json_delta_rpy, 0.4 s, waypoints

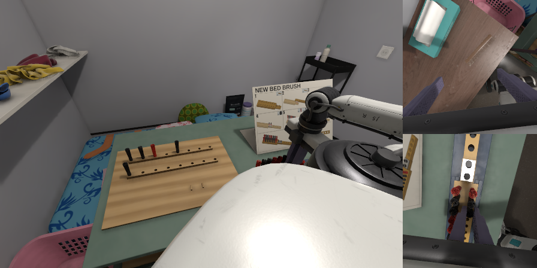R 87 -589 847, -1 0 -100, -76 65 0, 15. L 491 385 1043, 0 0 -100, 0 -100 0, 128. Base. Head -55 38. Camera 119 -71 1308, 45 -65 -62, -82 -57 0

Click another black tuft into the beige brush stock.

{"right": {"position": {"x": 0.1, "y": 0.0, "z": 0.9}, "rotation": {"roll": -0.1, "pitch": -0.1, "yaw": 0.6}, "grip": 0.20}, "left": {"position": {"x": 0.5, "y": -0.6, "z": 0.0}}, "base": {"forward": -0.7, "left": 0.0, "turn_left": 0.0}}
